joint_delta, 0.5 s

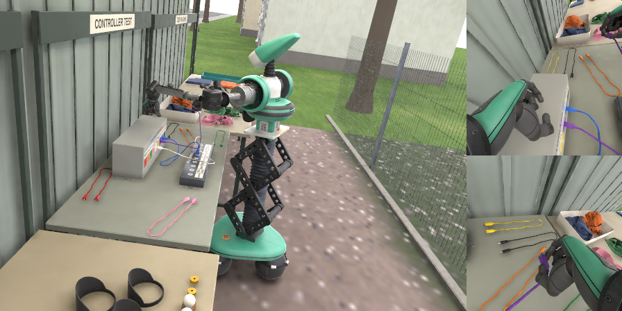R joints 37 6 -47 113 -1 -105 74, 464 31 1006, 10 26 -96, 93 -38 0, 2, tips 20 35 106, 18 58 108, 7 45 63, -10 43 56, -22 42 51. L joints 88 81 -87 82 123 -65 -31, 484 413 1040, -16 -26 -95, -87 50 1, 14, tips 17 -26 106, 17 -68 108, 6 -43 74, -10 -41 66, -21 -39 60. Torso joints 317. Base. Camera -731 2049 1646, 38 -85 -36, -88 -45 13

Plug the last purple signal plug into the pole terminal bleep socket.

R533531443517504512501498t496523483i505478483m500500500r500500500l500500500 L501500500501499500502501t500500500i500500500m500500500r500500500l500500500 B500500500
